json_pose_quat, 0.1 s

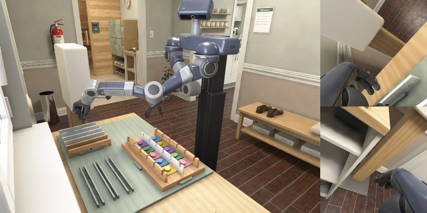R 211 -241 786, 0 0 -100, 100 0 0, 96, tips 15 -12 123, 21 106 124, 4 106 125, -13 107 122, -28 104 102. L 716 12 945, 29 7 -96, -25 97 0, 23, tips 15 -28 125, 24 -66 125, 6 -65 126, -10 -40 66, -21 -39 59. Base. Camera 656 1145 1448, -31 -87 -37, -94 33 1
{"right": {"position": [0.211, -0.241, 0.786], "rotation": [0.001, -0.708, -0.706, 0.001], "gripper": 0.096, "thumb": [0.015, -0.012, 0.123], "index": [0.021, 0.106, 0.124], "middle": [0.004, 0.106, 0.125], "ring": [-0.013, 0.107, 0.122], "little": [-0.028, 0.104, 0.102]}, "left": {"position": [0.716, 0.012, 0.945], "rotation": [0.149, -0.126, 0.981, 0.018], "gripper": 0.023, "thumb": [0.015, -0.028, 0.125], "index": [0.024, -0.066, 0.125], "middle": [0.006, -0.065, 0.126], "ring": [-0.010, -0.040, 0.066], "little": [-0.021, -0.039, 0.059]}, "base": [0.000, 0.000, 0.000]}

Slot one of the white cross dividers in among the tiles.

{"left": {"position": [0.716, 0.012, 0.925], "gripper": 0.013, "thumb": [0.015, -0.033, 0.125], "index": [0.024, -0.061, 0.125], "middle": [0.006, -0.060, 0.126]}}
